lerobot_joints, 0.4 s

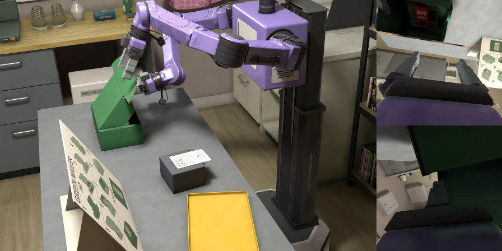R joints 79 38 74 113 -161 -93 135, 602 -103 117, 98 -3 -20, 4 100 4, 2. L joints 108 29 91 87 -64 -104 89, 612 96 286, 45 0 -89, 2 100 0, 94. Torso joints 724. Base. Camera 808 1725 923, -21 -86 -47, -96 27 -5
{"right_j1.pos": 79.4, "right_j2.pos": 38.1, "right_j3.pos": 74.0, "right_j4.pos": 113.4, "right_j5.pos": -160.5, "right_j6.pos": -93.4, "right_j7.pos": 135.3, "right_grip.pos": 2, "left_j1.pos": 108.4, "left_j2.pos": 29.4, "left_j3.pos": 90.6, "left_j4.pos": 86.6, "left_j5.pos": -64.4, "left_j6.pos": -103.7, "left_j7.pos": 89.1, "left_grip.pos": 100, "t1.pos": 723.8, "forward.pos": 0.0, "left.pos": 0.0, "turn_left.pos": 0.0}

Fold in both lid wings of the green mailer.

{"right_j1.pos": 79.2, "right_j2.pos": 37.9, "right_j3.pos": 74.0, "right_j4.pos": 113.4, "right_j5.pos": -160.7, "right_j6.pos": -94.1, "right_j7.pos": 135.5, "right_grip.pos": 0, "left_j1.pos": 99.9, "left_j2.pos": 23.5, "left_j3.pos": 89.8, "left_j4.pos": 73.6, "left_j5.pos": -66.4, "left_j6.pos": -99.2, "left_j7.pos": 77.6, "left_grip.pos": 100, "t1.pos": 723.2, "forward.pos": 0.0, "left.pos": 0.0, "turn_left.pos": 0.0}
